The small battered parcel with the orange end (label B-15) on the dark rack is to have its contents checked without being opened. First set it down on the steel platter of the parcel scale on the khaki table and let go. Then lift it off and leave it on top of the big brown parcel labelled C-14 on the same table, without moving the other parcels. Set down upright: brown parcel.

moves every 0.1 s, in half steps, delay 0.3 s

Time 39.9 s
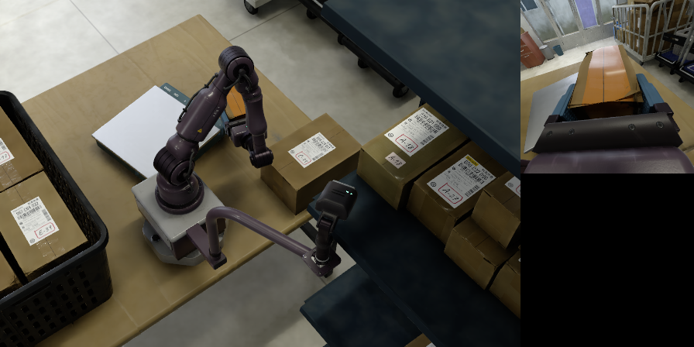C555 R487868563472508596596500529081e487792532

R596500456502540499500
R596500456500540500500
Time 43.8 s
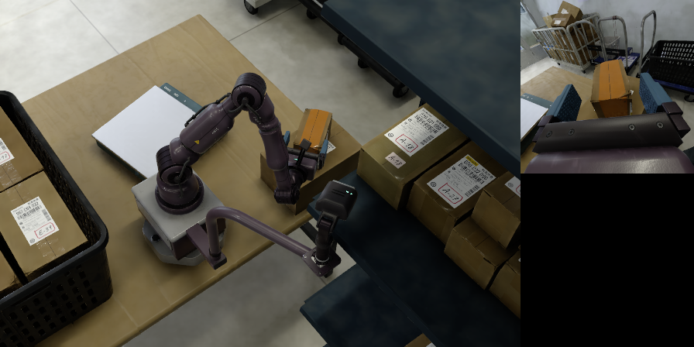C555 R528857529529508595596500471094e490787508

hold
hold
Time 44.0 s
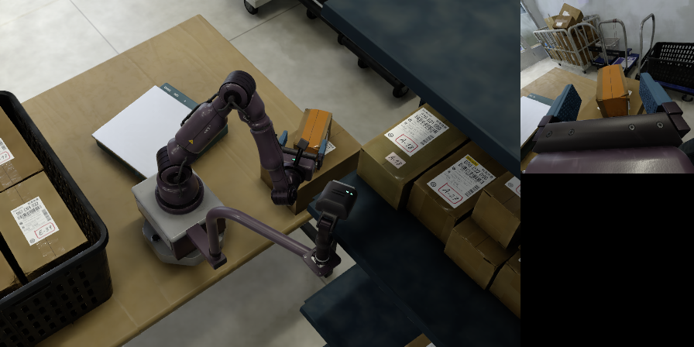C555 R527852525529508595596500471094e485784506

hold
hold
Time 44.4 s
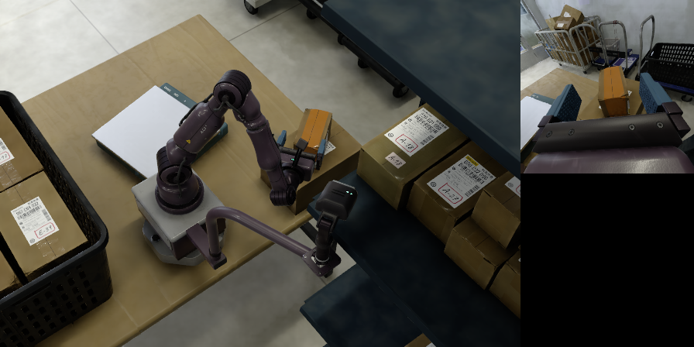C555 R527851524529507595596500471094e484783505

hold
hold
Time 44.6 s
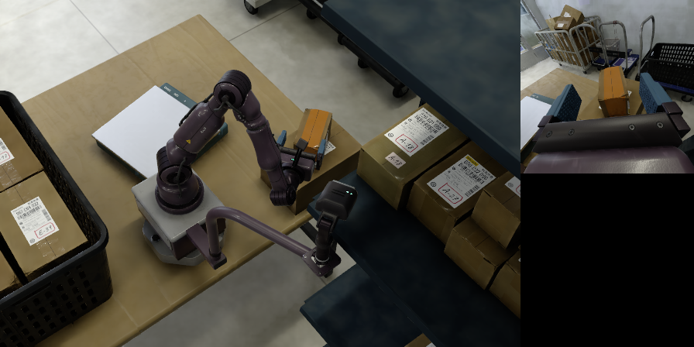C555 R527851524529507595596500471094e484783505

hold
hold
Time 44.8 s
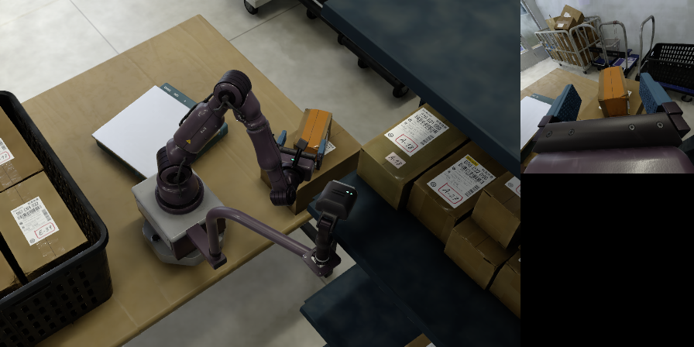C555 R527851524529507595596500471094e484783505

hold
hold
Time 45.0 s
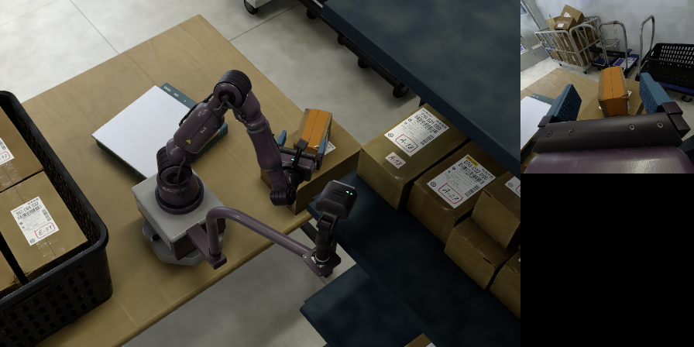C555 R527851524529507595596500471094e484783505

done
